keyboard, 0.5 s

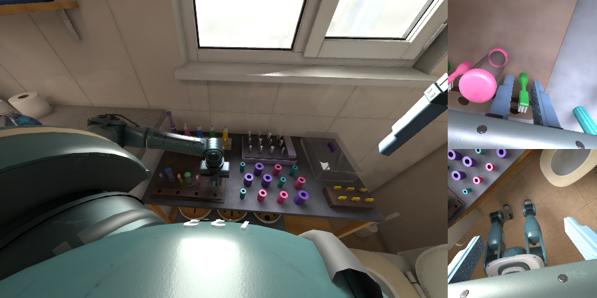R 267 137 105, 0 100 0, 85 0 -53, 110. L -34 573 341, 0 100 0, 100 0 -8, 25. Base. Head 32 47. Camera 605, 0 73 68, 100 0 0

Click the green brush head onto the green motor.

L> x25
